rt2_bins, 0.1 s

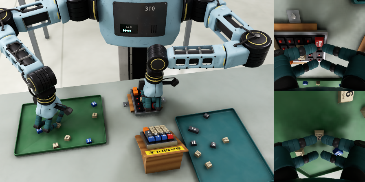R 422 -308 5, -3 -6 -100, 93 -36 0, 6, tips 19 -11 108, 19 11 108, -19 10 107, -19 -10 107. L 351 37 30, 2 -9 -100, 98 18 0, 8, tips 19 12 110, 19 -12 109, -19 -9 108, -19 9 108. Base. Camera 1044 -3 781, -72 -1 -70, -1 100 0

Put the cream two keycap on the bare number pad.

0 128 128 128 128 128 128 255 128 128 128 128 128 128 128 128 128 128 129 127 128 128 128 128 128 128 242 128 128 128 128 127 128 128 128 128 128 128 128 128 128 128
